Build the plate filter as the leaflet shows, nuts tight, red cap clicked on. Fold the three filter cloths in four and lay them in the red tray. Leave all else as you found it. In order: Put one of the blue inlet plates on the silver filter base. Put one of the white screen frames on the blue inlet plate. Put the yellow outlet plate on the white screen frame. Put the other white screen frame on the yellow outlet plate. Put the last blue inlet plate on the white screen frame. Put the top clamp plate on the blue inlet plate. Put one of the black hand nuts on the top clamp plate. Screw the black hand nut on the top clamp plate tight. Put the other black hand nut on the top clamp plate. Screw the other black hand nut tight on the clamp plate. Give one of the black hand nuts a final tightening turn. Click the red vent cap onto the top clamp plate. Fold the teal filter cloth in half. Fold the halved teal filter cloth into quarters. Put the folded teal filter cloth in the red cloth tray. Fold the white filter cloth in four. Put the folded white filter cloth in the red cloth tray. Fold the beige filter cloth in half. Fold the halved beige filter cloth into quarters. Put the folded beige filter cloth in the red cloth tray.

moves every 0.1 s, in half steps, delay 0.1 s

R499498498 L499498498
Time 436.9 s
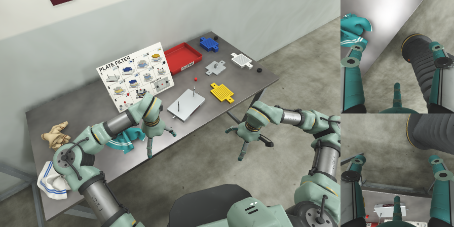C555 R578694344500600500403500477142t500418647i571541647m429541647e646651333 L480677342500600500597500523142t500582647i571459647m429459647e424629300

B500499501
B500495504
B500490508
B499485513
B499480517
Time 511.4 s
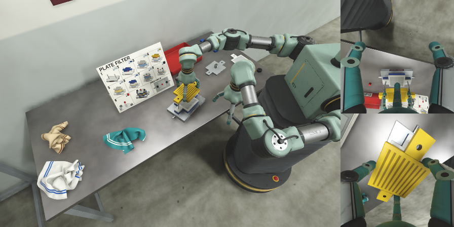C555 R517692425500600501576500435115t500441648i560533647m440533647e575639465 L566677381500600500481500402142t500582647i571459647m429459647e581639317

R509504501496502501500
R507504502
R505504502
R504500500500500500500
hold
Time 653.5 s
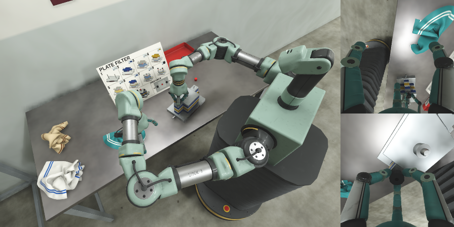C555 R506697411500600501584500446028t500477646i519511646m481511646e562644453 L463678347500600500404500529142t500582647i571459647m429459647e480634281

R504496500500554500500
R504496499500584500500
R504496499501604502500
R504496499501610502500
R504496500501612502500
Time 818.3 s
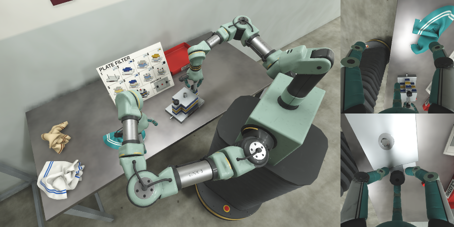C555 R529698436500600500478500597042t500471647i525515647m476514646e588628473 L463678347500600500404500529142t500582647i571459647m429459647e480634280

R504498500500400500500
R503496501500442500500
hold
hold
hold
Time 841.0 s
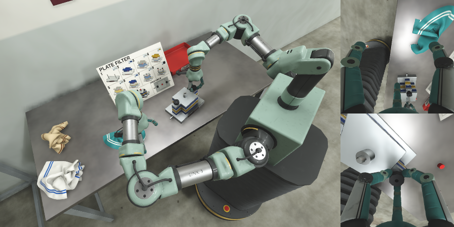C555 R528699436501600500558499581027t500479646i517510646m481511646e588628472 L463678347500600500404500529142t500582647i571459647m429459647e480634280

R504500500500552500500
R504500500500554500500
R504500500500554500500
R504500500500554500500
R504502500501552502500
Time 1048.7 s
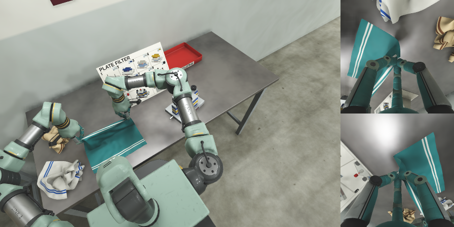C555 R435699386500600500455500411002t500494647i507507646m492506646e507636387 L380699352500600500400500494000t500505646i509498643m494497645e356645285

R529514459 L529516457
R529522457 L529522459
R527528460 L527526460
R526532460 L526530460
R524534463 L524532463
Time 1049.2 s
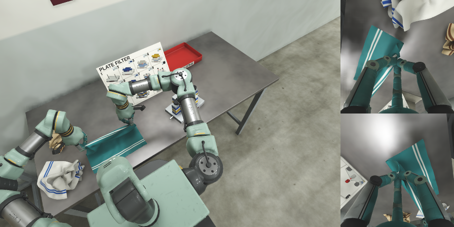C555 R440703378500600500455500411002t500494647i507507646m492506646e511639388 L385703344500600500400500494000t500505646i509498643m494497645e354649281

R525534465 L523534464
R524536467 L521536466
R522536468 L522538468
R520540469 L521538471
R518540469 L519540471
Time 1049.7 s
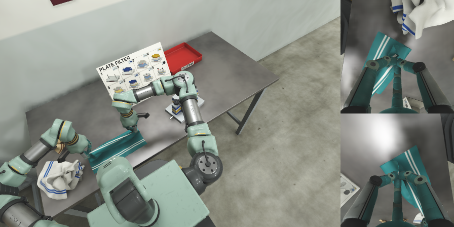C555 R444709373500600500455500411002t500494647i507507646m492506646e513643389 L389709338500600500400500494000t500505646i509498643m494497645e353654278

R518542474 L517542472
R518542474 L518542474
R516538479 L515538477
R514534482 L514534480
R510526486 L510526486
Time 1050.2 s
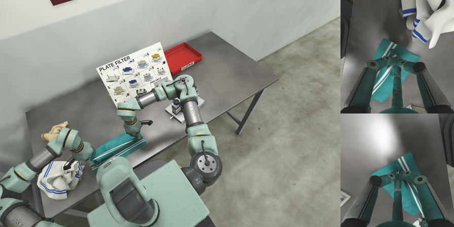C555 R447718368500600500455500411002t500494647i507507646m492506646e514649389 L392718333500600500400500494000t500505646i509498643m494497645e352660276

R508520488 L508520488
hold
hold
hold
hold
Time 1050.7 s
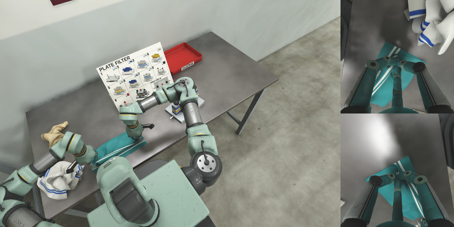C555 R449722366500600500455500411002t500494647i507507646m492506646e514651389 L393722331500600500400500494000t500505646i509498643m494497645e352663275

R502498499
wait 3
L502498499
hold
R501492502 L499492503
R496486506 L496486506
R492476514 L490476512
R488470519 L486470520
R485464527 L482462526
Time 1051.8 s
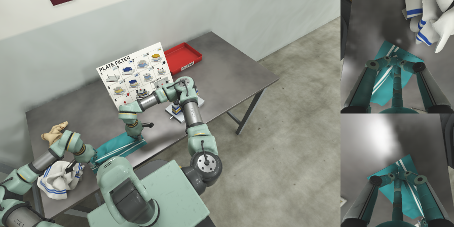C555 R448720368500600500455500411002t500494647i507507646m492506646e514650389 L392720333500600500400500494000t500505646i509498643m494497645e352661275

R482460532 L480458531503502501500
R479458536 L477458535
R477460536 L475460535
R476462537 L474464538
R474466540 L474466538
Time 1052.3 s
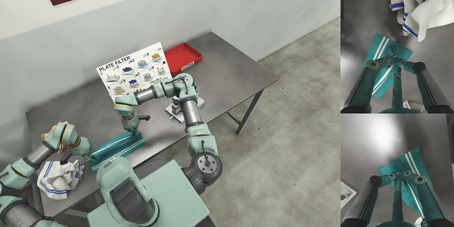C555 R443712374500600500455500411002t500494647i507507646m492506646e512645389 L387712340500600501400500495000t500505646i509498643m494497645e353655278

R475468542 L474468540
R474470544 L473468542
R472470545 L472470545
R470472546 L470472546
R470476546 L470476546
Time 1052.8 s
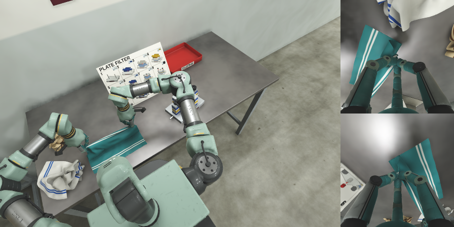C555 R438707383500600500455500411002t500494647i507507646m492506646e508641388 L382707349500600500400500495000t500505646i509498643m494497645e355651283

R471482547 L470482546
R471490547 L470490546
R473496547 L470496546
R470506546 L468504546
R470512546 L470512546
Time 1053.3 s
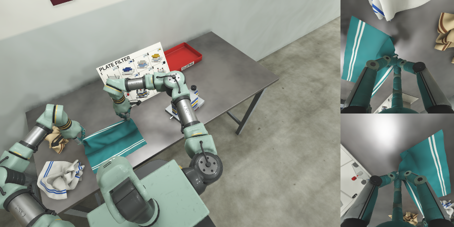C555 R432705392500600500455500411002t500494647i507507646m492506646e503640386 L376705357500600500400500495000t500505646i509498643m494497645e358649288

R470518546 L470518546
R472522545 L471524543
R475528542 L473528540
R477534536 L477532536
R489522521 L487522522
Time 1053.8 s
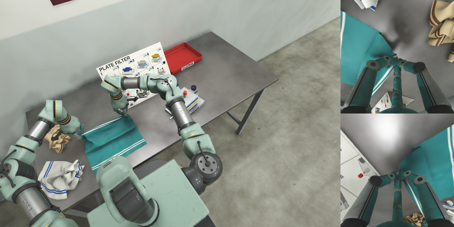C555 R426710401500600500455500411002t500494647i507507646m492506646e494643384 L370710367500600500400500495000t500505646i509498643m494497645e363651296

R501504502 L499504503
R514482480 L514482480
R524466463 L524466461
R533460451 L532460449
R538462447 L534462444
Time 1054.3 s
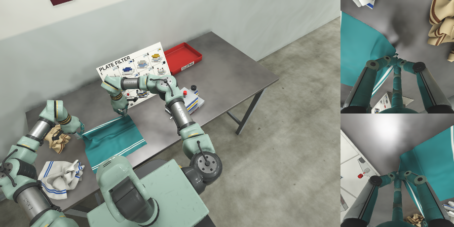C555 R427708399500600500455500411002t500494647i507507646m492506646e497642385 L371709364499600501400500495000t500505646i509498643m494497645e361650293

R537474445 L536474448
R536486448 L533486451
R535498450 L532498454
R534506449 L530506454
R535512450 L528510455
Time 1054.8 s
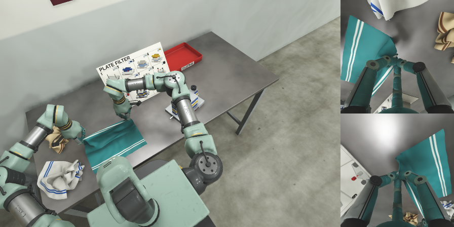C555 R433706390500600501455500411002t500494647i507507646m492506646e503640386 L377706356499600501400499495000t500505646i509498643m494497645e358649288

R534516449 L529514457
R532520454 L527520458
R530526456 L527526460
R527532460 L526534460
R526538462 L524538463
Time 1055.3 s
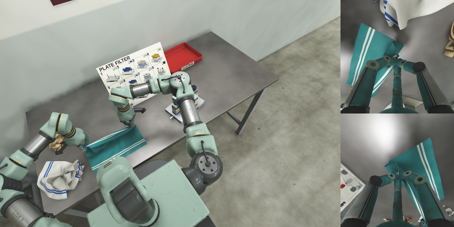C555 R440711380500600500455500411002t500494647i507507646m492506646e509643388 L383710347499600501400500495000t500505646i509498643m494497645e354653282

R525542465 L524542463
R523544465 L523544465
R520542469 L520540469
R518536474 L516536475
R514530480 L512528481
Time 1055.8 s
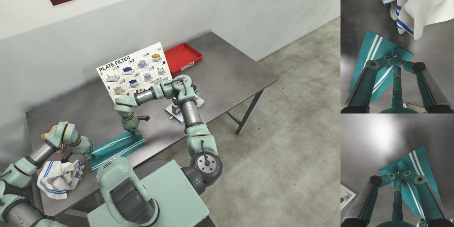C555 R444719374500600500455500411002t500494647i507507646m492506646e512649389 L387719341500600501400500495000t500505646i509498643m494497645e353659278

R510522486 L510522486
R507514491 L507514491
hold
hold
hold
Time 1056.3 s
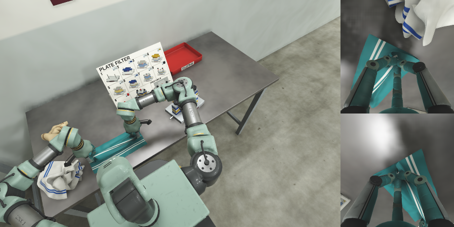C555 R445722372500600500455500411002t500494647i507507646m492506646e512651389 L388722339500600501400500495000t500505646i509498643m494497645e353661278

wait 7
R499488503 L498488501
R495478508 L496478506
R487466518 L492464514500498500500
R482456526 L488456519
R476450537 L483450528497498499500
R471446543 L477446536
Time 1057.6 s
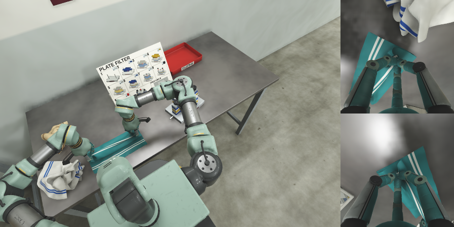C555 R443719374500600500455500411002t500494647i507507646m492506646e511649389 L387718341500600501400500495000t500505646i509498643m494497645e353659278

R468448551 L472448545
R465452554 L466450551
R463458559 L464456557
R461464562 L461464562
R460478562 L460478562
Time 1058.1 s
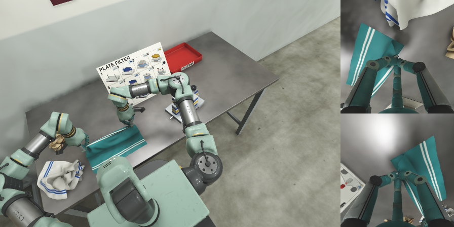C555 R436709386500600500455500411002t500494647i507507646m492506646e505641387 L380708351501600499400500494000t500505646i509498643m494497645e356650286

R460494562 L460494562
R460512562 L460512562
R461526562 L460526562
R463536559 L461536560
R466542556 L465542554
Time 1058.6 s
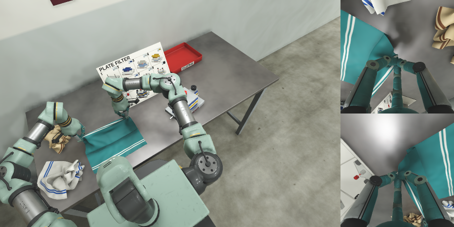C555 R428709398500600500455500411002t500494647i507507646m492506646e496643384 L372709364501600499400501494000t500505646i509498643m494497645e363650295

R471542547 L470542546
R477540536 L477540536
R484534525 L482534526
R489526517 L487526518
R495516510 L495516508
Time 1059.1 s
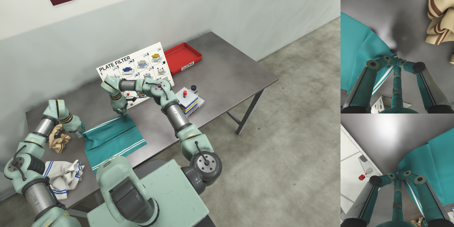C555 R422718407500600500455500411002t500494647i507507646m492506646e487649381 L366718372501600499400501494000t500505646i509498643m494497645e369654302

hold
hold
hold
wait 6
R507496491 L505494492
R513492482 L510492486
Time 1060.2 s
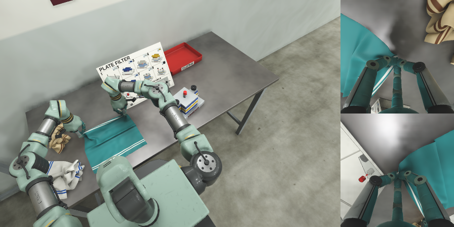C555 R421719408500600500455500411002t500494647i507507646m492506646e487650381 L366719373500600500400500494000t500505646i509498643m494497645e369655302

R519488471 L516488475
R526486462 L523486465503500501500
R532484454 L530484456
R536486448 L535484450
R537486445 L535486446
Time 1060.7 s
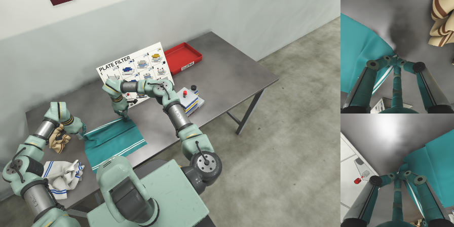C555 R425718402500600500455500411002t500494647i507507646m492506646e494648384 L369718368500600501400500494000t500505646i509498643m494497645e364655296

R536488443 L535488446e476512464
R534490449 L534490449e478512465
R530490454 L530492454
R524494463 L524494463
R520496473 L519496471
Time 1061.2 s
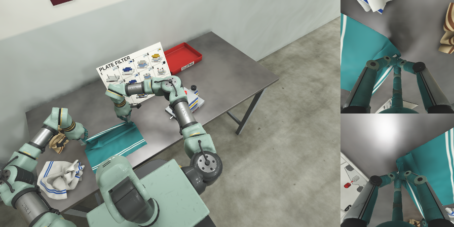C555 R431716393500600501455500411002t500494647i507507646m492506646e502646386 L375716359500600501400500494000t500505646i509498643m494497645e359656289

R513496482 L513496482
hold
hold
hold
hold
hold
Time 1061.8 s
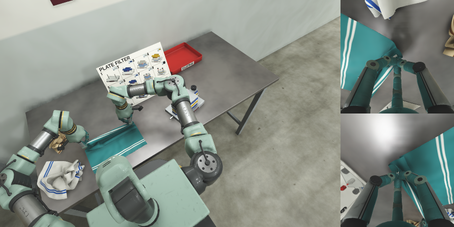C555 R433716390500600500455500411002t500494647i507507646m492506646e503646387 L377716356500600501400500494000t500505646i509498643m494497645e358656287

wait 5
R503486497 L503484497
R503472497 L506472493
R504452494 L509450490
R508434493 L512436487
R510420488 L513420484
R512412487 L516412479
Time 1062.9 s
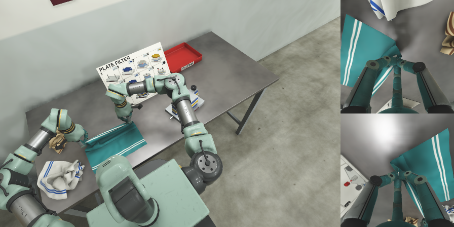C555 R434709389500600500455500411002t500494647i507506646m492506646e504640387 L378709355500600501400500494000t500505646i509498643m494497645e357651287

R514408482 L519408476497502499500
R514408480 L520408473
R517408477 L520408469
R519408471 L521408466
R523410465 L524408463
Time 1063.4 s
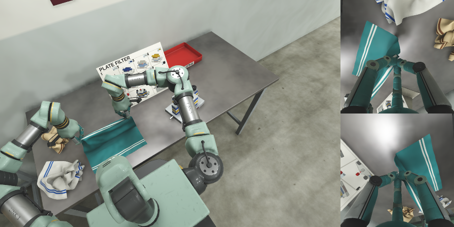C555 R436692386500600500455500411002t500494647i507506646m492506646e507629386 L381692350500600500400500495000t500505646i509498643m494497645e356639284

R526410460 L527408460
R530412454497502499500 L530412456
R531414452 L532414454
R535418450 L533418451
R536422448 L534420449
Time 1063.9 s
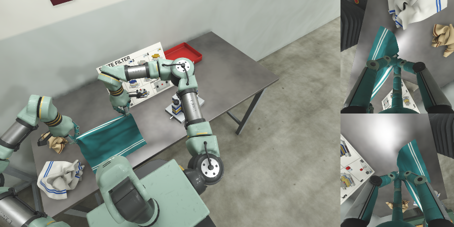C555 R441675378500600500454500411002t500494647i507506646m492506646e512619384 L386675342500600500400500495000t500505646i509498643m494497645e356629280

R537424445 L535424446
R538426443 L538428443
R541428439 L539428440
R542430437 L542430437
R545432432 L545432432
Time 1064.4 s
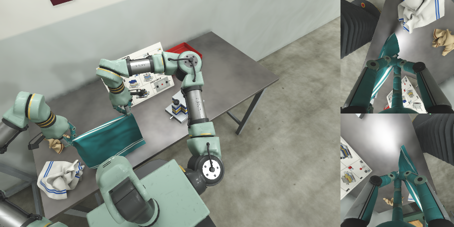C555 R448660368500600500454500411002t500494647i507506646m492506646e517610381 L393660332500600500400500495000t500505646i509498643m494497645e356620275

R548436428 L548436428
R549448426 L549448426
R551460425 L549458426
R551474425 L550474423
R551484425 L550484423
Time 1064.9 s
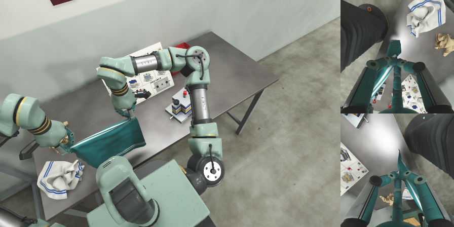C555 R457650354500600500454500411002t500494647i507506646m492506646e521604379 L402650318500600500400500495000t500505646i509498643m494497645e356615271

R552492423 L551494421
R553496420 L551496421
R549498426 L549498426
R545498432 L543498434
R535498446 L535498446
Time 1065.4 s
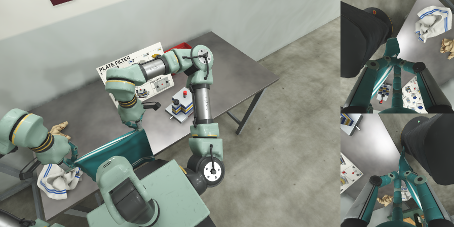C555 R466649339500600500454500411002t500494647i507506646m492506646e523604378 L412649304500600500400500495000t500505646i509498643m494497645e356616271

R527498460 L527498460
R518500474 L518498474
Le501510508
hold
hold
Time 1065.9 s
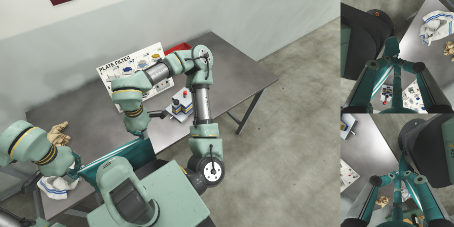C555 R471649333500600500454500411002t500494647i507506646m492506646e522603378 L416649297500600500400500495000t500505646i509498643m494497645e356616273

hold
hold
hold
hold
hold
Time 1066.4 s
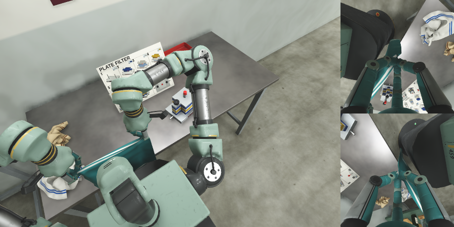C555 R471649333500600499454499411002t500494647i507506646m492506646e522604378 L416649297500600500400500495000t500505646i509498643m494497645e357617273

R502498499
hold
hold
hold
hold
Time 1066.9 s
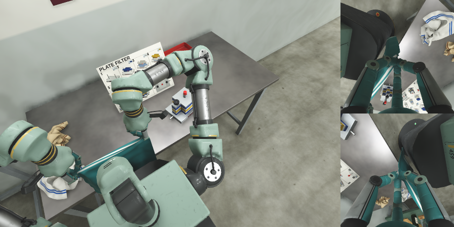C555 R471649333500600499454499411002t500494647i507506646m492506646e522604378 L416649297500600499400500495000t500505646i509498643m494497645e357617273

hold
hold
hold
hold
hold
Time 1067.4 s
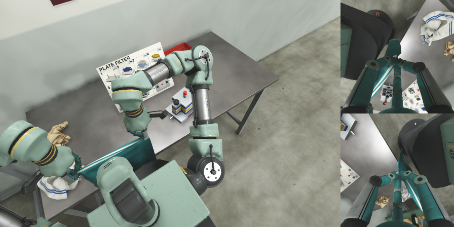C555 R471649333500600499454499411002t500494647i507506646m492506646e522604378 L416649297500600500400500495000t500505646i509498643m494497645e357617273

hold
hold
hold
hold
hold
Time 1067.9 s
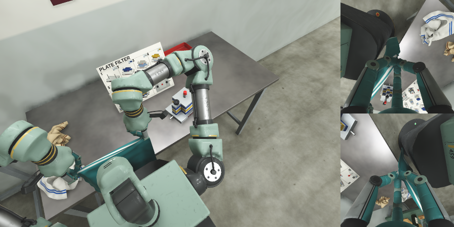C555 R471649333500600499454499411002t500494647i507506646m492506646e522604378 L416649297500600500400500495000t500505646i509498643m494497645e357617273

hold
hold
hold
hold
hold
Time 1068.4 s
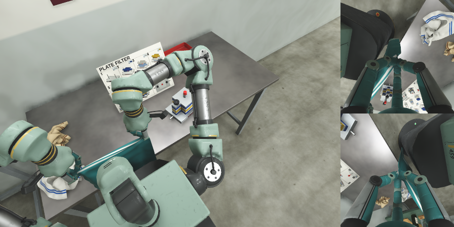C555 R471649333500600499454499411002t500494647i507506646m492506646e522604378 L416649297500600500400500495000t500505646i509498643m494497645e357617273

hold
hold
hold
hold
hold
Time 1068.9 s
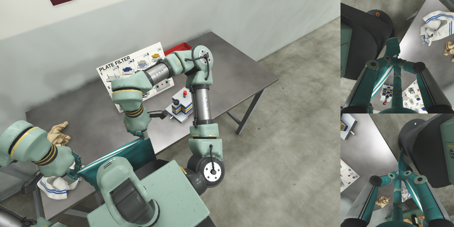C555 R471649333500600499454499411002t500494647i507506646m492506646e522604378 L416649297500600500400500495000t500505646i509498643m494497645e357617273

R501506497 L503508497
R501516497 L503518497
R501534497 L502534499
R501546497503498501500 L502546499501498502500
R502558499 L500558500
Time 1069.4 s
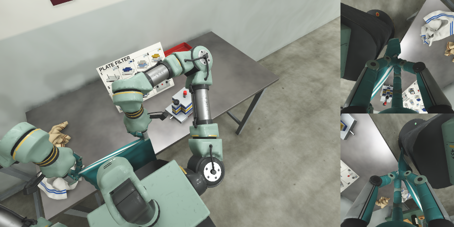C555 R471652333500600499454500411002t500494647i507506646m492506646e521606379 L416652297500600500400500495000t500505646i509498643m494497645e356620274

R500564500 L502566499
R500568500 L502570499
R501570502 L501570502
R497570503 L500570504
R497570508 L496570506502500499500
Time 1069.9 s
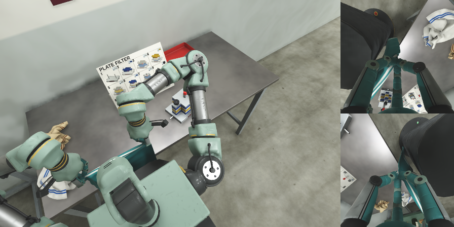C555 R470665333500600500455500411002t500494647i507506646m492506646e519614383 L416665298500600500400500494000t500505646i509498643m494497645e354630276

R493570511 L493570511
R489570517 L489570517
R487570522 L486568520
R484568525 L484568525
R483564528 L484564525
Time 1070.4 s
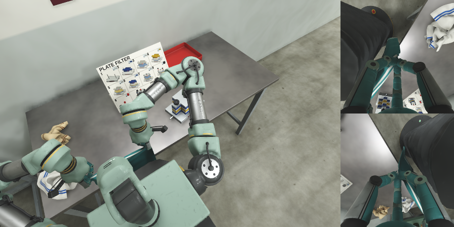C555 R468679337500600500455500411002t500494647i507506646m492506646e517624386 L414679301500600500400500494000t500505646i509498643m494497645e352640275

R483562528 L483562528
R482560531 L480560531
R479560534 L477558535
R476556539 L474556540
R473552542 L473552542
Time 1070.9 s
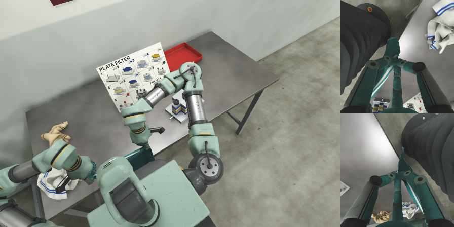C555 R464692343500600500455500411002t500494647i507506646m492506646e517632388 L409692307500600500400500494000t500505646i509498643m494497645e350648273

R472546545 L472548545
R471544547e501520504 L470544546
R468540551 L467538549
R467536553 L466536551
R465532554 L465532554
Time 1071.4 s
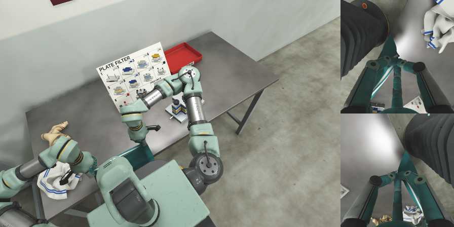C555 R459700351500600500455500411002t500494647i507506646m492506646e517636389 L404701315500600500400500494000t500505646i509498643m494497645e350652272

R466528556 L464530557
R464526557 L464524557
R464522557 L464522557
R464520558 L464520557
R463518559 L463518559
